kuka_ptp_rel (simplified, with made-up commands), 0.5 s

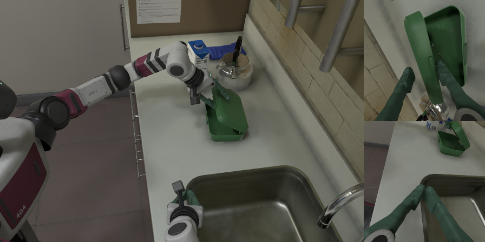R joints 61 1 56 -113 91 -64, 513 106 73, -9 86 -50, 99 10 0, 0. L joints 38 73 78 -120 78 -79, 555 481 118, 68 17 -71, -69 -17 -71, 41. Torso joints 636. Camera 574 -418 875, -12 71 -70, 98 19 3

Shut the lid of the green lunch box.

L: PTP_REL {A1 2.73, A2 -3.25, A3 -4.45, A4 -1.63, A5 9.95, A6 -3.48}
L: GRIP(60.0)
